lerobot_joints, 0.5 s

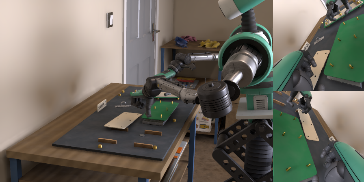R joints 40 68 -45 129 65 -43 3, 442 -120 65, 15 17 -97, 63 74 23, 30, tips 16 16 107, 16 78 107, 7 43 74, -10 41 66, -21 39 60. L joints 39 73 -45 127 73 -38 -3, 445 150 63, 15 -17 -97, -63 74 -23, 29, tips 16 -16 107, 16 -78 108, 7 -43 74, -10 -41 66, -21 -40 59. Torso joints 228. Base. Camera -3 1742 600, 28 -92 -26, -96 -29 1
{"right_j1.pos": 39.8, "right_j2.pos": 67.6, "right_j3.pos": -45.4, "right_j4.pos": 128.6, "right_j5.pos": 65.4, "right_j6.pos": -43.0, "right_j7.pos": 3.5, "right_grip.pos": 31, "right_thumb_x.pos": 16.4, "right_thumb_y.pos": 16.3, "right_thumb_z.pos": 106.8, "right_index_x.pos": 15.9, "right_index_y.pos": 78.2, "right_index_z.pos": 107.4, "right_middle_x.pos": 6.6, "right_middle_y.pos": 43.5, "right_middle_z.pos": 74.4, "right_ring_x.pos": -9.7, "right_ring_y.pos": 40.6, "right_ring_z.pos": 66.5, "right_little_x.pos": -21.1, "right_little_y.pos": 38.7, "right_little_z.pos": 59.9, "left_j1.pos": 39.5, "left_j2.pos": 73.3, "left_j3.pos": -45.4, "left_j4.pos": 127.0, "left_j5.pos": 73.5, "left_j6.pos": -38.4, "left_j7.pos": -3.3, "left_grip.pos": 30, "left_thumb_x.pos": 16.2, "left_thumb_y.pos": -16.5, "left_thumb_z.pos": 106.7, "left_index_x.pos": 15.9, "left_index_y.pos": -77.7, "left_index_z.pos": 107.6, "left_middle_x.pos": 6.6, "left_middle_y.pos": -43.3, "left_middle_z.pos": 73.8, "left_ring_x.pos": -9.8, "left_ring_y.pos": -40.6, "left_ring_z.pos": 66.4, "left_little_x.pos": -21.0, "left_little_y.pos": -39.5, "left_little_z.pos": 59.3, "t1.pos": 228.4, "forward.pos": 0.0, "left.pos": 0.0, "turn_left.pos": 0.0}

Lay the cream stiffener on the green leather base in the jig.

{"right_j1.pos": 52.1, "right_j2.pos": 41.5, "right_j3.pos": -51.8, "right_j4.pos": 111.8, "right_j5.pos": 55.8, "right_j6.pos": -57.5, "right_j7.pos": 7.1, "right_grip.pos": 31, "right_thumb_x.pos": 16.2, "right_thumb_y.pos": 15.7, "right_thumb_z.pos": 106.4, "right_index_x.pos": 15.7, "right_index_y.pos": 78.2, "right_index_z.pos": 107.2, "right_middle_x.pos": 6.6, "right_middle_y.pos": 43.5, "right_middle_z.pos": 74.1, "right_ring_x.pos": -9.7, "right_ring_y.pos": 40.6, "right_ring_z.pos": 65.9, "right_little_x.pos": -20.8, "right_little_y.pos": 38.6, "right_little_z.pos": 60.0, "left_j1.pos": 49.3, "left_j2.pos": 64.2, "left_j3.pos": -44.4, "left_j4.pos": 105.0, "left_j5.pos": 85.5, "left_j6.pos": -53.7, "left_j7.pos": -23.4, "left_grip.pos": 30, "left_thumb_x.pos": 16.2, "left_thumb_y.pos": -16.3, "left_thumb_z.pos": 106.5, "left_index_x.pos": 15.9, "left_index_y.pos": -77.4, "left_index_z.pos": 107.3, "left_middle_x.pos": 6.6, "left_middle_y.pos": -43.3, "left_middle_z.pos": 73.9, "left_ring_x.pos": -9.9, "left_ring_y.pos": -40.6, "left_ring_z.pos": 66.4, "left_little_x.pos": -20.8, "left_little_y.pos": -39.5, "left_little_z.pos": 59.3, "t1.pos": 228.2, "forward.pos": 0.1, "left.pos": 0.1, "turn_left.pos": 0.0}
